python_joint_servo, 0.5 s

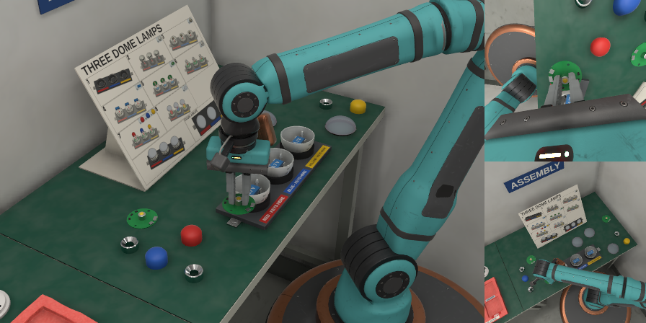R joints -65 -26 128 1 77 114, 199 298 898, -1 1 -100, 76 65 0, 15. Camera -503 890 1612, 63 -54 -57, -65 -76 0
arm.servo_j([-1.130, -0.452, 2.238, 0.010, 1.352, 1.986])
arm.gripper.move(0.015)

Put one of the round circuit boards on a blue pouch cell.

arm.servo_j([-0.848, -0.520, 2.273, -0.001, 1.388, 1.646])
arm.gripper.move(0.009)
